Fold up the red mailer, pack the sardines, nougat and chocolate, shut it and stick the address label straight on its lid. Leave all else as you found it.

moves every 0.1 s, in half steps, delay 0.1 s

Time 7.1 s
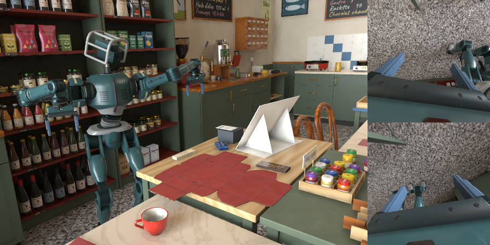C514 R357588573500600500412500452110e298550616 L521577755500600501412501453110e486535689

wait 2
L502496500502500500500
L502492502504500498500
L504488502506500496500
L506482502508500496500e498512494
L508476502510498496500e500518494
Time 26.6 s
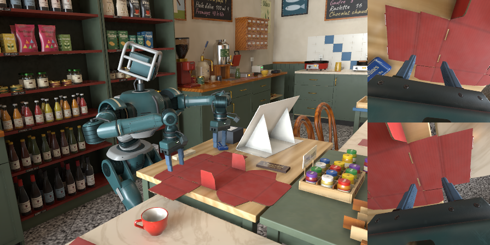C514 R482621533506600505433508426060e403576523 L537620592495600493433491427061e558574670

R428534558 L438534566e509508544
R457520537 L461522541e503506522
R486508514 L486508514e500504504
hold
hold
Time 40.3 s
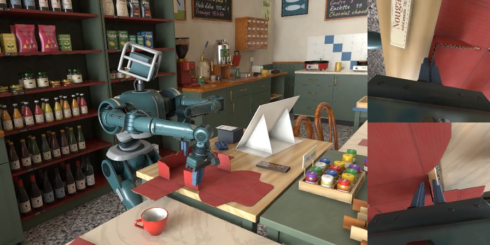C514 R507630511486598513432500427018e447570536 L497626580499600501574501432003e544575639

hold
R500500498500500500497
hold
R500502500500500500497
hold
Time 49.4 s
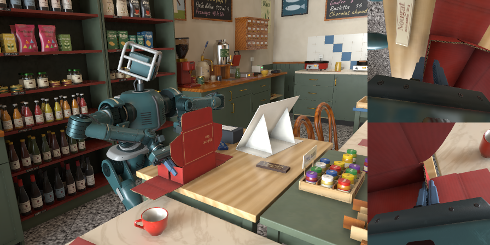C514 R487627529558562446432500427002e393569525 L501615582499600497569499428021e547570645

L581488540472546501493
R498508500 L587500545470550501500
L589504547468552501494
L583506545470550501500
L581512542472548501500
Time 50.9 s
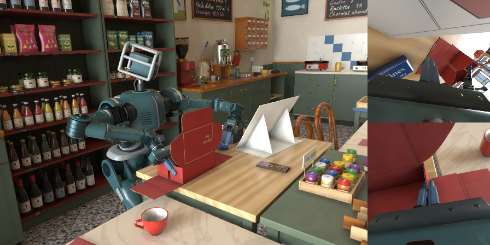C514 R487627529558562447432500427002e393569525 L553627612464580451476441423000e554589712

hold
hold
R498508496500502498500 L494512500498500502500
R498506496502500496500 L490522500496498504500
R498506494504500494500 L488526502496498506500
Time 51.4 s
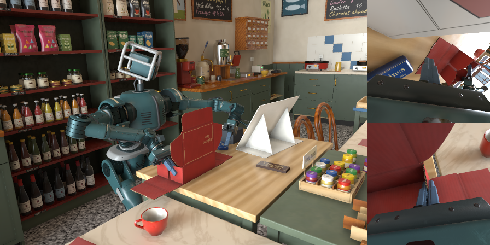C514 R487627529558562447432501427002e391569525 L552629612463578451476440424000e554590712

R498504494504500494500 L486524500496500506500
R498504496502502496500 L482520491496500504500
R498504496502502496500 L478514483
L471506473498500502500
L467494467496502502510
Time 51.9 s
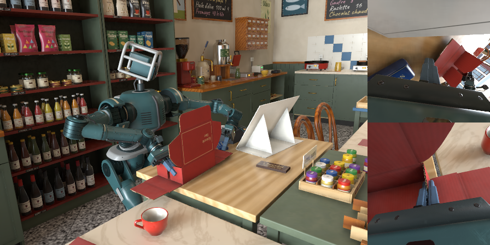C514 R487626529560562449432507427002e389570525 L547634610460575448478437425000e554593711

R504504502496498500500 L469468469488506504507
R508506508496496502500 L471446471482512501523
R504508502494500504500 L477438477480518491500
R504508502494500504500 L479438479483520481533
R502510500 L479444475485520476500e511478478
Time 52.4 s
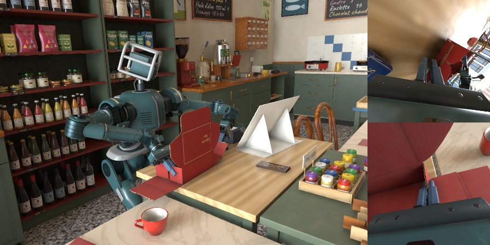C514 R487626529558562447431502427002e392569525 L540622603457570443468429437018e555592708

R502510498496500502500 L475448469487520474530
L469454461489520474500
L463462453489516478524
L456472445490510484500
L450484442492506488500
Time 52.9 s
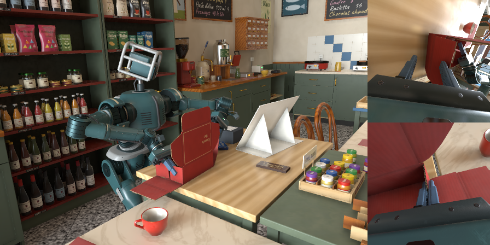C514 R487626529557562447432500427002e393569525 L531610592464573442443433453063e558588695

R500510496498500500500 L452498444494502492500
L457514451494500494500
L463524457492500494500
L469530463494500494500
L477534469500498486500
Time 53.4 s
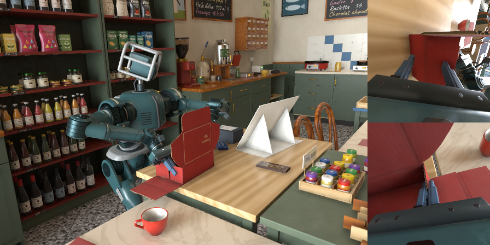C514 R487626529557562446432500427002e393569525 L520611578469571438436435458065e558590681

L485536474507494476496
L495536482517486465500
L502534488525480455492
L506532492528478449500
L510534496526476449487
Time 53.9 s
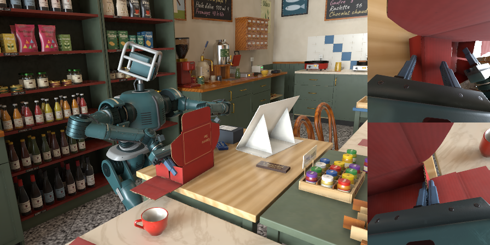C514 R487626529557562446432500427002e393569525 L517620573499585447426464443053e556583663

L514532498517476453500
L516532500511480458490
L522526499503486470485
L526516501499492480479
L524506501496498488500
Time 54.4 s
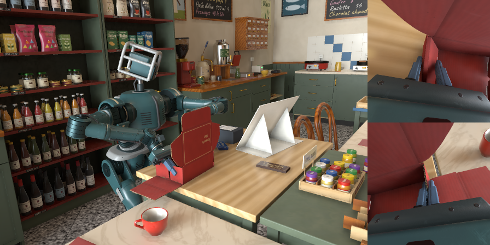C514 R487626529557562447432500427002e392569525 L521626573541582459431498427024e550578650

L518504501496500492490
R498510496 L514502502498500494490
L508502502502500496491
L506502502504500498491
L506504502504502498492
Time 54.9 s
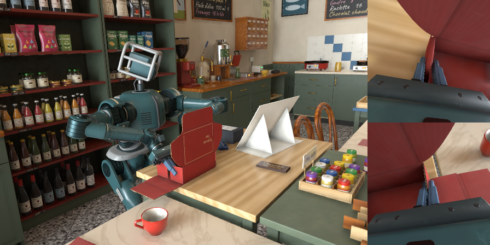C514 R487626530557562447432500427002e392569525 L524626573545578457432498427015e551578651

L504506500504502498493
L504506500504500498493
L502506500504500498493
hold
hold
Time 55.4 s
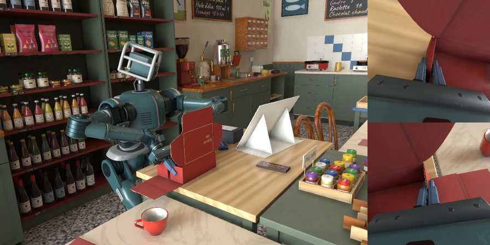C514 R487626529557562447432500427002e392569525 L525626573546578458432500426009e551578651

hold
L500506498500502502500
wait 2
L500510498500502502505
L500516498
L500522498
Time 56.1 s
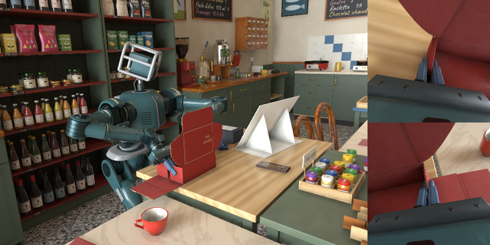C514 R487626529557562447432500427002e392569525 L525627573546579458432501427014e551579651

L500518498
L498516500
L500516500
L500514500
L500512500500500500486
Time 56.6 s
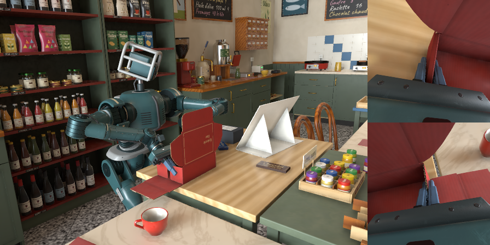C514 R487626529557562447432500427002e392569525 L525630573545579458432500427014e551580651

hold
hold
L500512500500502498500
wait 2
L500516500500502498507
L500522500
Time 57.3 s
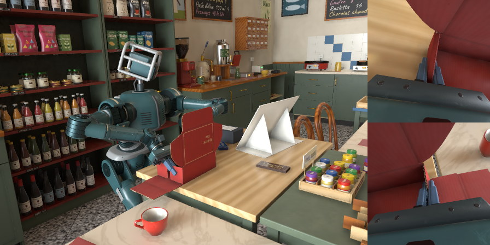C514 R487626529557562447432500427002e392569525 L525630573545579458432500427009e551580651

L500528500
L500532500
L500532500500502500507
hold
hold
L500530500500502498520
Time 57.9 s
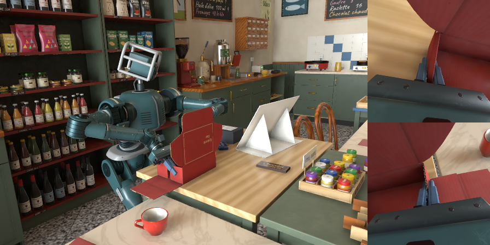C514 R487626530557562447432500427002e393569525 L525630573545579459432500426010e551580651

L500526498
L504524502502502494500
L506524504506502488500
L508526504508502484500
L508526504508502484500
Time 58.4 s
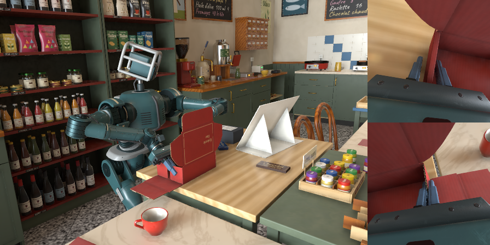C514 R487626530557562447432500427002e392569525 L525631574547580463432507427030e550579649

L506526504504500488500
L506526502500500492500
L504526500
hold
hold
L502514498492500498497
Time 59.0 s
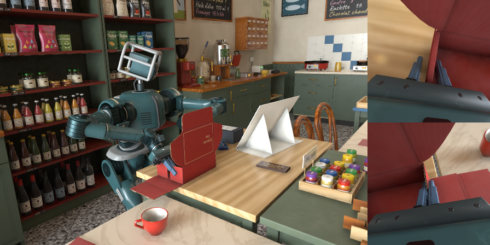C514 R487626530557562447432500427002e392569525 L525631574549580466432511428030e549579648

L500502496488500502500
L498492494486500506497
L498484494486500506500
L498484496490500504497
hold
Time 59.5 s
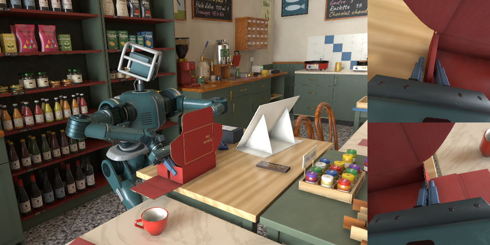C514 R487626529557562447432500427002e392569525 L525629574545579459432501427021e551579651

L500500498498500500497
hold
R500508496 L500502500500500500482
R500502496e508492500
R500496494498500500518e504494502
